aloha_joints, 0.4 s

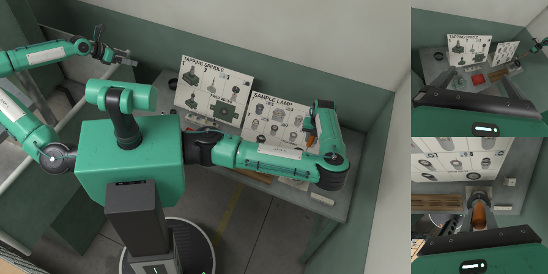R joints 73 118 -90 103 -86 74 4, 244 -731 1089, -1 -1 -100, -33 -94 1, 25. L joints 126 45 -117 113 135 -28 173, 562 42 1346, 23 -78 -58, -85 -45 27, 110. Torso joints 793. Base. Camera -562 -188 2283, 59 -5 -81, -9 -100 -1
[2.200, 0.777, -2.039, 1.977, 2.351, -0.494, 3.013, 1.00, 1.277, 2.061, -1.575, 1.799, -1.503, 1.286, 0.063, 0.23, 0.793, 0.000, 0.000, 0.000]

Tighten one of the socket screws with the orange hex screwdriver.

[2.201, 0.777, -2.038, 1.977, 2.352, -0.495, 3.013, 1.00, 1.295, 2.057, -1.580, 1.798, -1.508, 1.304, -0.820, 0.00, 0.792, 0.000, 0.000, 0.000]
